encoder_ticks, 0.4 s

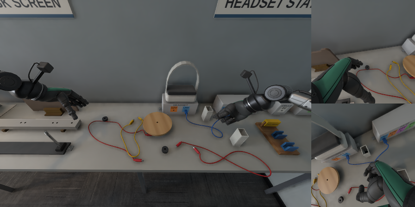R joints 71 79 -74 107 100 -58 80, 476 -249 136, -13 82 -56, 62 -38 -69, 17, tips 17 24 107, 17 69 108, 6 43 74, -10 40 66, -21 39 59. L joints 88 85 -84 108 93 -55 44, 490 319 177, -12 -49 -87, -96 -18 23, 96, tips 15 12 123, 21 -106 124, 4 -106 125, -13 -107 122, -28 -104 102. Torso joints 260. Base. Head 0 35. Camera 135 0 521, 75 0 -66, 0 -100 0
2859,2941,1211,3264,3184,1388,2955,17,17,24,107,17,69,108,6,43,74,-10,40,66,-21,39,59,3045,3015,1098,3278,3111,1425,2552,96,15,12,123,21,-106,124,4,-106,125,-13,-107,122,-28,-104,102,260,0,0,2048,2049,2447

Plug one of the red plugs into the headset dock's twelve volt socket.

2837,2911,1213,3270,3160,1426,2773,14,17,24,107,17,66,108,7,43,74,-10,40,65,-21,39,59,3045,3015,1097,3278,3111,1425,2552,96,15,12,123,21,-106,124,4,-106,125,-13,-107,122,-28,-104,102,260,0,0,2048,2049,2447
